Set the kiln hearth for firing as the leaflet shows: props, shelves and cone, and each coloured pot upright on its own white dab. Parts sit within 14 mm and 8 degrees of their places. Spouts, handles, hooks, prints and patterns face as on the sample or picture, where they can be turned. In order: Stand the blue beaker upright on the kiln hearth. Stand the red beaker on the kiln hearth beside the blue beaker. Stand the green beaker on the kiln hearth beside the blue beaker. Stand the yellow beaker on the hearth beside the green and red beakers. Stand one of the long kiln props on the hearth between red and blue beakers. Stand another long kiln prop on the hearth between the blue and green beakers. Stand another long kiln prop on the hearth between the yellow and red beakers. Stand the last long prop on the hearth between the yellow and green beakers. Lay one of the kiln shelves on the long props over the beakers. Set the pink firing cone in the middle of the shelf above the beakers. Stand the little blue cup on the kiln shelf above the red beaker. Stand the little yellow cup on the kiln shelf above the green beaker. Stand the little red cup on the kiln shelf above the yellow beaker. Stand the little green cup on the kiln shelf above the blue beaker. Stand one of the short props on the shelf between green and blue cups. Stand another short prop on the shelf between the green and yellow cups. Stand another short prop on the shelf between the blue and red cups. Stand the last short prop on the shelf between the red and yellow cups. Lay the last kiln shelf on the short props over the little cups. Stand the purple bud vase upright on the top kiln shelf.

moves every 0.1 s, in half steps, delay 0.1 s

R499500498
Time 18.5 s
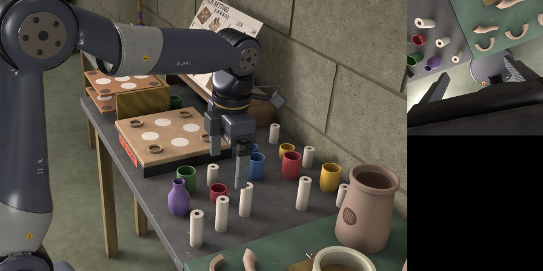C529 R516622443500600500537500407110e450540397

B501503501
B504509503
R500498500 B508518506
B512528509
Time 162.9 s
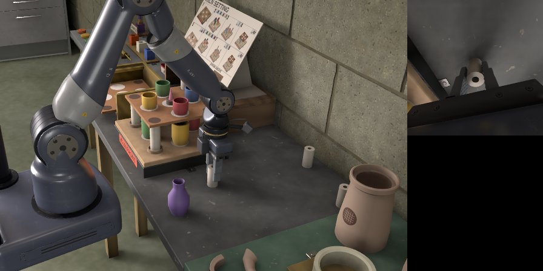C529 R513679521500600500542500409028e469551502

hold
R500482500
R500458500
R499430498
R496408501
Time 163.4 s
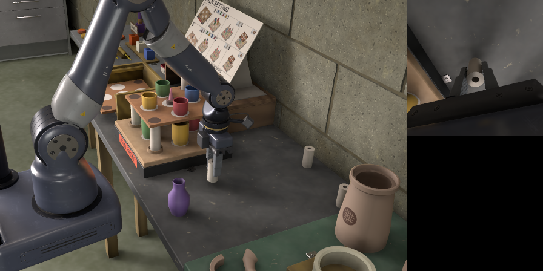C529 R513673521500600500542500409028e466549501

R492398506
R485400513
R477402522
R470408530
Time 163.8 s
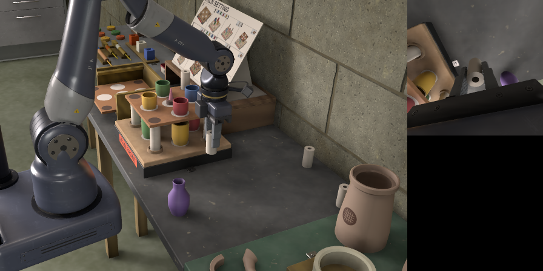C529 R510651523500600500542500409028e452542495

R461416537
R453424544
R445432553
R440444559
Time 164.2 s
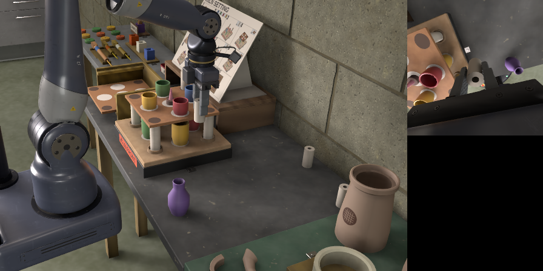C529 R501633532500600500542500409028e438539492

R435454566
R432464569
R431476567
R428482570
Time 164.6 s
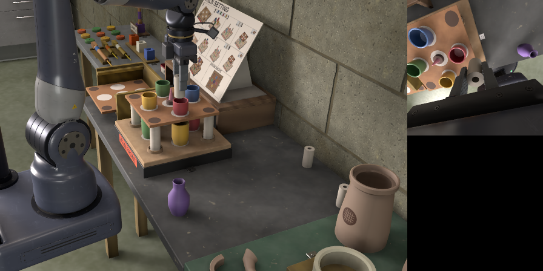C529 R485624549500600500542499409028e431538490

R427490572
R427500572
R429508571
R430514573
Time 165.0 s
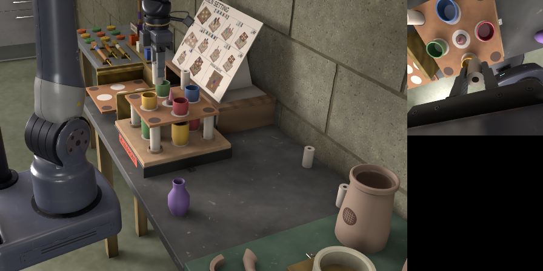C529 R471623563500600500542499409028e431538493

R431526570
R435536566
R449546552
R465554534
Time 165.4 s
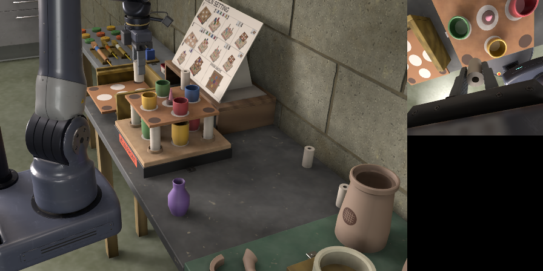C529 R456628577500600500542499409028e432539502

R484546515
R495530504
R502514499
hold
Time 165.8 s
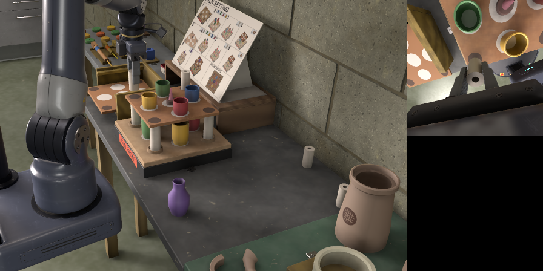C529 R453637581500600500542500409028e432541508

hold
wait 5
R500510497
R500520497
R500524497
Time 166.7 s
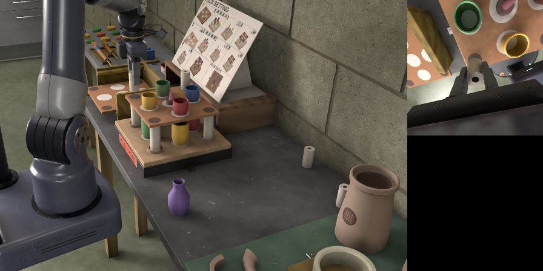C529 R453638581500600500542500409028e433541509

R502520499
R502514499
R500510497500500500518
hold
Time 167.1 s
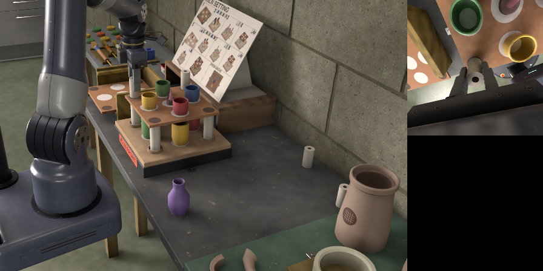C529 R453643581500600500542500409028e433542511

hold
hold
hold
hold
R502480499
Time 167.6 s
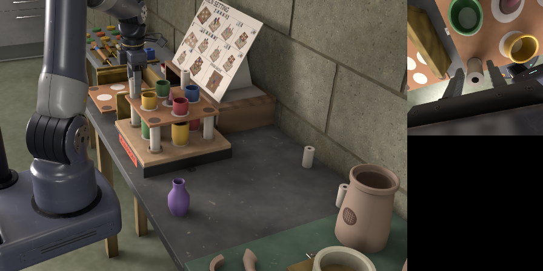C529 R453643581500600500542500409046e433542511

R502458499
R500436497
R503426497
R525438493
